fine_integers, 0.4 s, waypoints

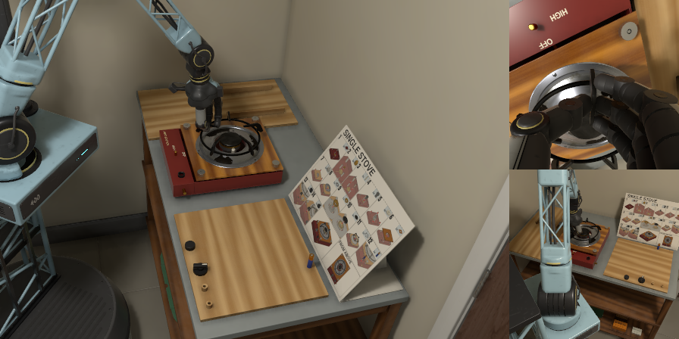R 396 499 151, 8 15 -99, -19 97 13, 0, tips 0 -13 175, 30 8 176, 0 9 177, -30 9 178. Base. Camera 999 -851 1247, -23 72 -65, 93 37 8
39640,49851,15126,-2807,30245,2108,0,0,-1334,17486,3034,845,17645,0,888,17736,-3034,868,17771,0,0,0

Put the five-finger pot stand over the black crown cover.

39637,49912,12746,-3070,30138,2130,0,0,1943,15496,3034,-650,17002,0,-1112,16736,-3034,-1132,16671,0,7,0
